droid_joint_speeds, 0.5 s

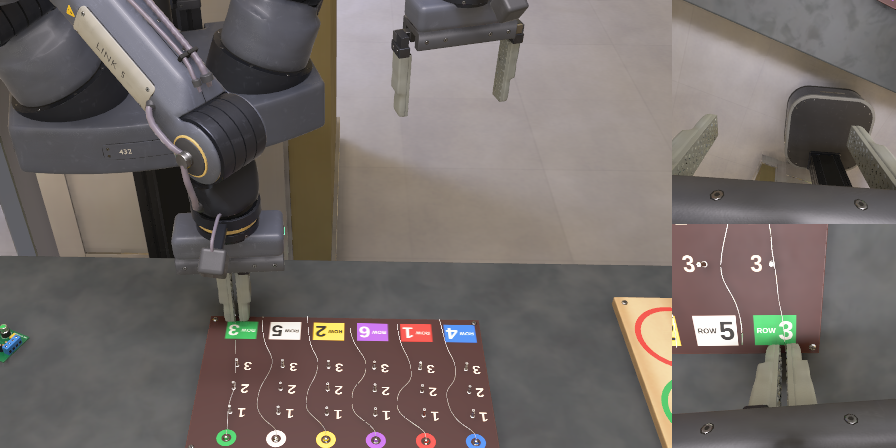R joints -26 61 -3 74 -19 55 49, 534 16 24, 0 0 -100, -22 -98 0, 5. L joints 2 16 -1 94 -21 71 5, 449 291 202, 0 0 -100, 0 -100 0, 110. Torso joints 535. Camera 1161 -53 652, -74 22 -63, 28 96 0

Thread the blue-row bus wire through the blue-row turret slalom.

[-0.03, -0.06, 0.00, 0.04, 0.01, 0.03, 0.02, 0.82, -0.01, 0.08, 0.00, -0.06, 0.00, -0.01, 0.01, 0.36, 0.000]
